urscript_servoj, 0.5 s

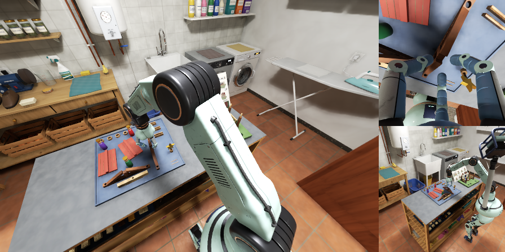R joints -18 32 91 -3 50 113, 506 165 103, -1 0 -100, -7 -100 0, 34, tips 0 -25 147, 21 12 146, -22 13 146. Torso joints 292. Base. Camera 42 171 684, 60 -33 -73, -48 -87 0
servoj([-0.3112, 0.5614, 1.5961, -0.0492, 0.8779, 1.9793])
rq_move(194)
set_thumb([0.000, -0.025, 0.147])
set_index([0.021, 0.012, 0.146])
set_middle([-0.022, 0.013, 0.146])
set_torso([0.292])
set_base([0.000, 0.000, 0.0000])

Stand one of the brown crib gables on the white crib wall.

servoj([-0.3042, 0.6124, 1.6160, -0.0478, 0.8041, 1.9760])
rq_move(195)
set_index([0.021, 0.013, 0.146])
set_base([0.000, 0.000, 0.0001])
